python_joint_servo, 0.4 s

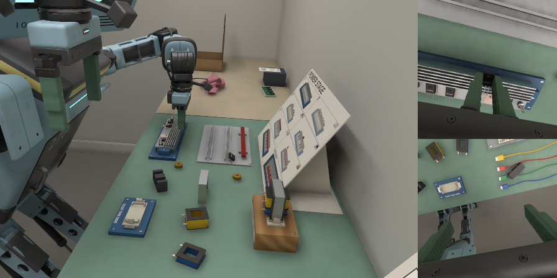R joints 34 126 30 105 -44 108 -149, 340 -382 343, 0 0 -100, 0 -100 0, 110. L joints 135 49 -97 126 -80 88 -104, 410 193 71, 0 0 -100, 0 -100 0, 16. Torso joints 359. Base. Camera 557 -830 523, -5 90 -44, 100 7 5
right.servo_j([0.602, 2.196, 0.530, 1.832, -0.768, 1.877, -2.594])
right.gripper.move(0.110)
left.servo_j([2.349, 0.859, -1.686, 2.198, -1.402, 1.534, -1.812])
left.gripper.move(0.016)
torso.move(0.359)
base.move(0.000, 0.000, 0.000)

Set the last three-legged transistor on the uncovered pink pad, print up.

right.servo_j([0.600, 2.197, 0.530, 1.833, -0.768, 1.876, -2.595])
left.servo_j([2.328, 0.842, -1.669, 2.376, -1.414, 1.511, -1.617])
left.gripper.move(0.015)
